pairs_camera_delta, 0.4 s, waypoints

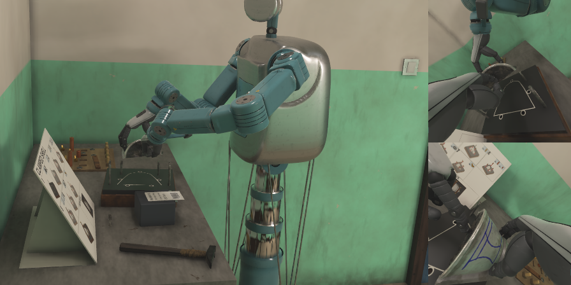R -274 16 1948, -5 96 27, -98 1 -22, 61, tips 4 12 124, 22 87 126, 4 88 126. L -212 70 1817, -11 90 43, 53 42 -74, 0, tips 33 -78 95, 29 -123 115, 5 -40 64. Base. Camera 1535, 6 -96 -26

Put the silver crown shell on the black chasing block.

R: position x=+14 y=+12 z=-29 rotation rx=-1.5 ry=+11.8 rz=+3.4 grip=-15 thumb thumb_x=+14 thumb_y=+39 thumb_z=-9 index index_x=-2 index_y=-29 index_z=-4 middle middle_x=+1 middle_y=-15 middle_z=-3 | L: position x=-11 y=+13 z=-29 rotation rx=-0.6 ry=+12.5 rz=+3.4 thumb thumb_x=+0 thumb_y=+0 thumb_z=+0 index index_x=+3 index_y=-2 index_z=-2 middle middle_x=+0 middle_y=+0 middle_z=+1 | base forward=+0 left=-1 turn_left=+0.0
